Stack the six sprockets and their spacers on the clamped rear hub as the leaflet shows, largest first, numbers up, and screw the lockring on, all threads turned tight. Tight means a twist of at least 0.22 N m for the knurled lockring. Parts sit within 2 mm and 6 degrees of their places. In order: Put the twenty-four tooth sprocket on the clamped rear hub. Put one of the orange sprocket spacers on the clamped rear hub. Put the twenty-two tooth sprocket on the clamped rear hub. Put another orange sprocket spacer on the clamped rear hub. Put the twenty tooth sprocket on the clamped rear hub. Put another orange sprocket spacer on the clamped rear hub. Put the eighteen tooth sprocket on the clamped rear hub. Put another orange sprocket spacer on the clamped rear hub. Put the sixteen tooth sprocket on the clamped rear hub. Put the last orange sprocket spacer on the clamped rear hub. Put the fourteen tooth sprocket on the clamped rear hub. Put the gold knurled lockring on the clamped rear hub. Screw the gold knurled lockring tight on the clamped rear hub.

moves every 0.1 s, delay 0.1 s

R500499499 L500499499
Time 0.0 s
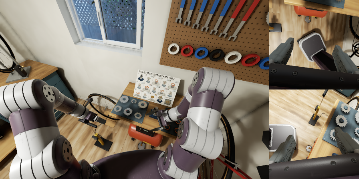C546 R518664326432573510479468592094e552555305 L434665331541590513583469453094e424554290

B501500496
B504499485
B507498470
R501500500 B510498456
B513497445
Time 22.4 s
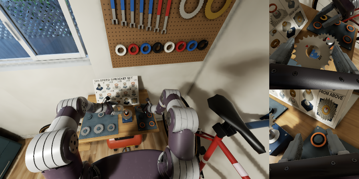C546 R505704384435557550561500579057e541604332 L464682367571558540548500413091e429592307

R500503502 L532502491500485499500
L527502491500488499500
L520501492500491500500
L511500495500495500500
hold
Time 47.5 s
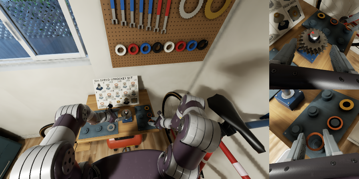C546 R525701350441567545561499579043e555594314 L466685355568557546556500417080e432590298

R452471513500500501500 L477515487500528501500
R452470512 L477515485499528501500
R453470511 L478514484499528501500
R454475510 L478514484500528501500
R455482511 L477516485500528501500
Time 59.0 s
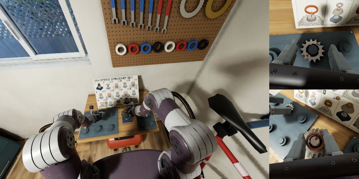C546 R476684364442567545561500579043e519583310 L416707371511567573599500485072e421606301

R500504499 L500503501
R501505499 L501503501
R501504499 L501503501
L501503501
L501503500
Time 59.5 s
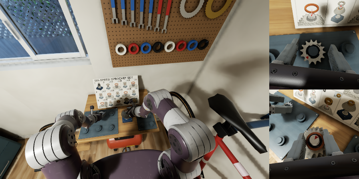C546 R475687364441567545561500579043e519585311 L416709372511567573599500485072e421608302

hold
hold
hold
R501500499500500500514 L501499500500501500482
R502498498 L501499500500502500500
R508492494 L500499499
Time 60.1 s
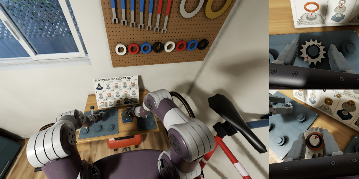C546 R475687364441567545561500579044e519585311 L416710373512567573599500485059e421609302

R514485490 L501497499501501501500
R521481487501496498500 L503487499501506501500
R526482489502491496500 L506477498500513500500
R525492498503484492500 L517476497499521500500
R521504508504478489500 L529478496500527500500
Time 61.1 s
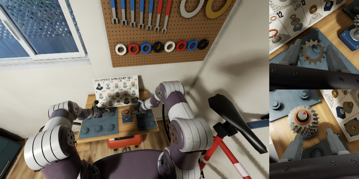C546 R494685365442579522512482598057e531579318 L435695370552567553571500430059e418597306

R519511513505476487500 L536481491499530499500
R519511514505476487500 L535481492499530499500
R519511514505475487500 L533481492500530500500
R519511514505475487500 L532484492500530500500
R520511514505475487500 L531487491500530500500
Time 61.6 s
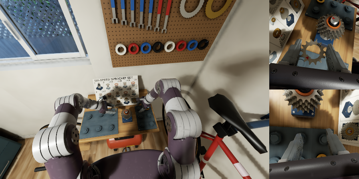C546 R504691372456590505462477589057e532584328 L453685366572567518524500403059e424593312

R520511514505475487500 L529492491500530500500
R520511514505475487500 L527496492500530499500
R519511514505476486500 L525499493499529499500
R519512514505476486500 L523501493500529500500
R519516513505476487500 L522502493500529500500
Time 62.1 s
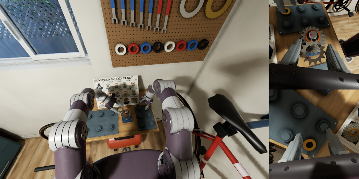C546 R515698381478598497421484559057e531591334 L467682362571567477469500405059e433600321

R519520511505477488500 L522503493500528500500
R516521508504480490500 L520503494500525500500
R512517505503485492500 L516502495500521500500
R506510502502492495500 L509501495500512500500
hold
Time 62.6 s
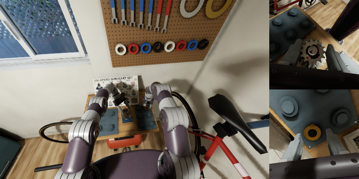C546 R525708387499600499403499523057e529602337 L478683359549567445426499433059e446618328

hold
hold
hold
hold
R500499498
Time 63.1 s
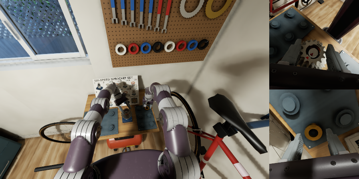C546 R525709387500600500402500522057e529602338 L478683359549567444425500434059e446618328

R499499498
R499499498
hold
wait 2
R500500499 L499500499
R500502498 L499501499500501499500
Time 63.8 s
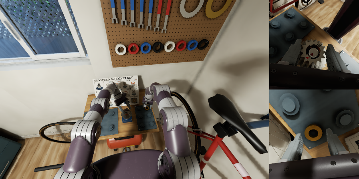C546 R525709387500600500403500522057e528602338 L478683359549567444425500433059e446618328

R501503498 L498503498
R501504498 L498504498
R501504498 L499504498
R500504498 L500504498
R500504499 L500504498
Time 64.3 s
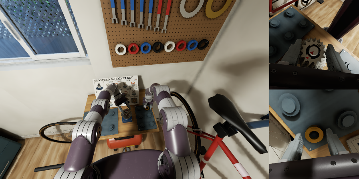C546 R525711386500600500403500522057e529604338 L478685360549566444425500434059e446621328

R500504499 L500504498
R500503499 L499503498
hold
hold
hold
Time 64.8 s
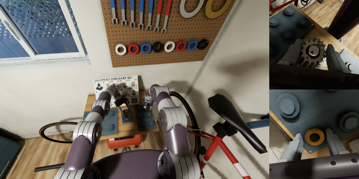C546 R525713387500600500403500522057e529606339 L478687360549566444425500434059e446623329

R499499500500499500478 L500500499501500500513
L499498500
R500499499500499500500 L493491505
R500498498500498500500 L486482511500499500500
R499488497500494500500 L478477512500494500500
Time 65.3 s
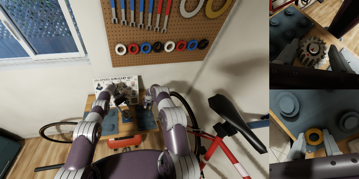C546 R525713387500600500402500521042e529606338 L476685362549567444425500434072e445623329

R495477496500488500500 L472476508500488500500
R486472492500483500504 L471481497500482499500
R477473487500480500500 L472489487500478499500
R471473483500477499500 L472493482500476500500
R466471481500474500500 L469493481500473500500
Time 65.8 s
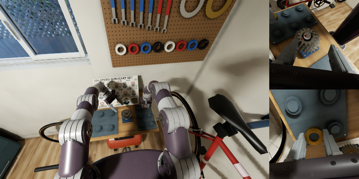C546 R518702383500600500400500492042e526595335 L462676362564566461448500415072e434608325

R463469480500472500500e490486493 L466493481500470499500e471459472
R461468478499472500500 L465493480500469499500
R461469478500472500500 L465494480499470500500
R463472479500471500500 L464494480499470500500
R467479481499471500500 L467494482500472499500
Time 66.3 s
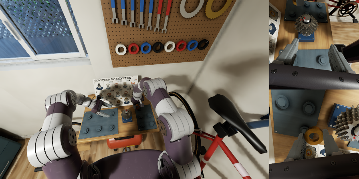C546 R499686373500600501417501444042e516582325 L444673352576565502502501400072e419587309

R470488483499472500500 L473495485500477499500
R472495485500472500500 L482496490499485500500
R473500486500471500500 L492498495499493501500
R476503486500472500500
R479503488500476500500
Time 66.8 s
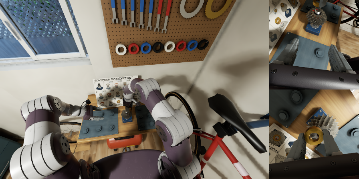C546 R483682365501600500458500409042e507578320 L434672347572564525533500405072e413579298

R485502490500483501500 L502499500500501500500
R494500495500492501500
R500499498
Re497498505
R501500499500500500500 L501499499
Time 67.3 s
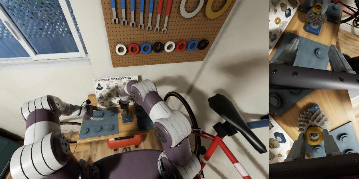C546 R477683362500600500478500402042e503578318 L434672347573564524532500405072e413579298

R501500499
hold
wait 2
R502499499 L502498499
R503499499
hold
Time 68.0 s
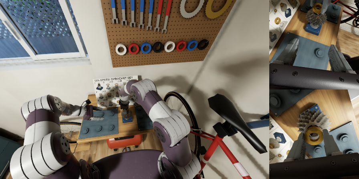C546 R477683362500600500478500402042e503578318 L434672347573564524532500405072e413579298

hold
hold
R501499499500499500500
R501501499500497500500
R502502499500493500500
R502502499500488500500
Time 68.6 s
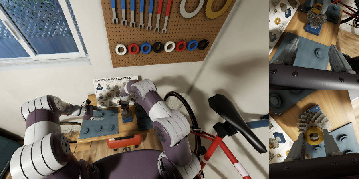C546 R478684362500600500483500401042e503578319 L434672347573564524532500405072e413579298

R501502499500484500500
R501501499500483500500
R501501499501483500500
R501501499501483500500
R501501499500482500500
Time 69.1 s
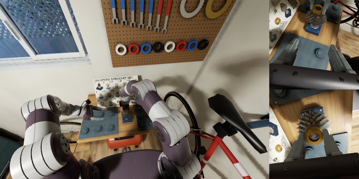C546 R478685362500600500511500401042e503579319 L434672347573564524532500405072e413579298

R501501499500482500500
R501501499500483500500
R501501499500483500504
R501501499501486500500
hold
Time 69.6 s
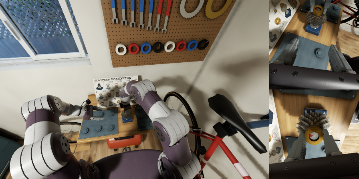C546 R478686362500600500541500409041e503579319 L434672347573564524532500405072e413579298

R501501499500496500504
hold
hold
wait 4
R501500499500522500500
R500500499500547501500
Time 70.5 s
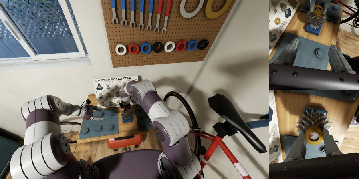C546 R478686362500600500544500410041e503580319 L434672347573564524532500405072e413579298

R500500499500557501500
R500500499500558501504
R500500498500558501500
R500500498500558502500
R500500498500558502500
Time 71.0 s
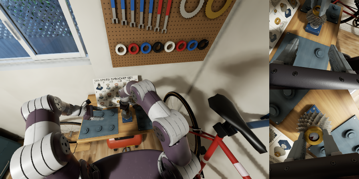C546 R478686362501600500450501413041e502580319 L434672347573564524532500405072e413579297

R500500498499558502500
R500500498499558502500
R500500498499558502500
R500500498499558502500
R499500498500558502500
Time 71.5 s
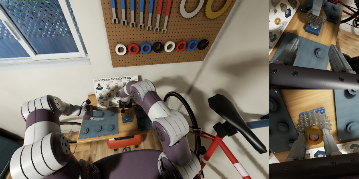C546 R478686362501600501400501504040e502580319 L434672347573564524532500405072e413579297

R499500498500558502500
R499500498500558503500
R499500498500558503500
R499500498500558502500
R499500498500559501500
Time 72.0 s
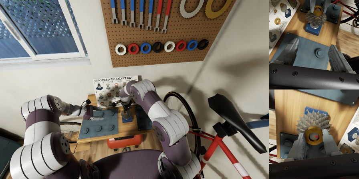C546 R478686362501600500457501590041e502580319 L434672347573564524532500405072e413579297

R498500498500558501500
R498500499501558502500
R498500499501554502500
R499500499500534501500
hold
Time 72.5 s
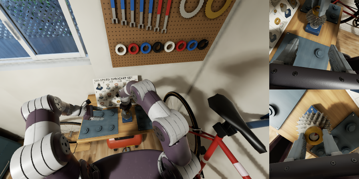C546 R478686362501600500558500581040e502580319 L434671347573564524532500405072e413579298

R499500499500502501500
hold
R499500499500500501516
R499499499500499501500
R499499499500495501500
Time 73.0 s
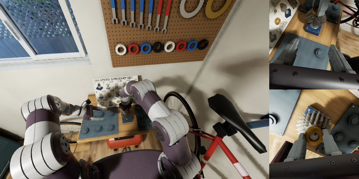C546 R478686362501600500567500575042e502580319 L434672347573564524532500405072e413579298

R500498499500475500500
R501499499501455500500
R501499499501446500500
R501499499500444500500
R501499499500444499500
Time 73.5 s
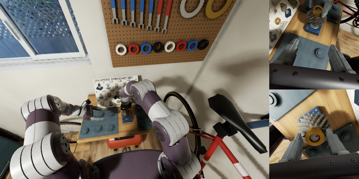C546 R478686362500600500517500599056e502579319 L434672347573564524532500405072e413579298

R501499499501444499500
R501499499500444500500
R502499499500444500500
R502499499500444500500
R501499499501444499500
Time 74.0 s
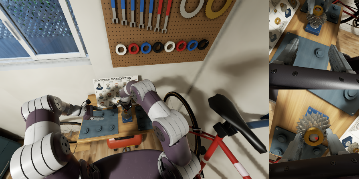C546 R478686362500600500422500563056e503579319 L434672347573564524532500405072e413579298

R501499500501444499500
R501499499500444499500
R501500499500444499500
R501500499500444500500
R501499499500444500500
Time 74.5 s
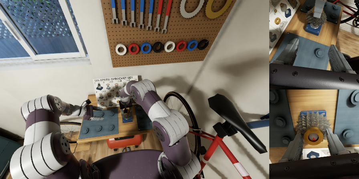C546 R478686362500600500407500463056e503579319 L434672347573564524532500405072e413579298

R501499499501444500500
R501499499501444499500
R501499499501444499500
R501499499500444499500
R501499499500444500500
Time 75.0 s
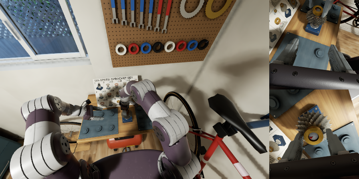C546 R478686362500600500486500401056e502579319 L434672347573564524532500405072e413579298

R501499500501444500500
R501499499501444500500
R501499499501444499500
R501499499501444499500
R501499499500444500500
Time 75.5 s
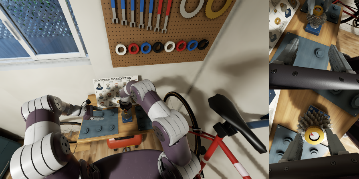C546 R478686362500600500579500439056e502579319 L434672347573564524532500405072e413579298

R501499499500448500500
R501499500501468500500
R501499499501489500478
hold
R501499499500505500500
